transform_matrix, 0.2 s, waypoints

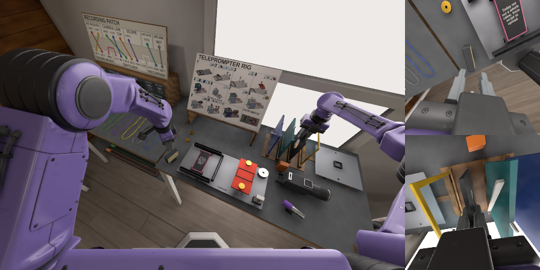R 574 -494 950, 0 0 -100, 43 90 0, 10. L 519 158 957, -1 1 -100, -91 -43 0, 29. Base. Head 0 52. Camera 126 0 1529, 62 0 -78, 0 -100 0
right matrix: -0.903 0.429 -0.003 0.574 0.429 0.903 0.005 -0.494 0.005 0.003 -1.000 0.950; gripper: 0.010
left matrix: 0.425 -0.905 -0.006 0.519 -0.905 -0.425 0.007 0.158 -0.009 0.002 -1.000 0.957; gripper: 0.029
base: 0.000 0.000 0.000
head: 0.000 0.899

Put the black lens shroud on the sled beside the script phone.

right matrix: -0.903 0.429 -0.003 0.574 0.429 0.903 0.005 -0.494 0.005 0.003 -1.000 0.968; gripper: 0.000
left matrix: 0.425 -0.905 -0.006 0.519 -0.905 -0.425 0.007 0.158 -0.009 0.003 -1.000 0.957
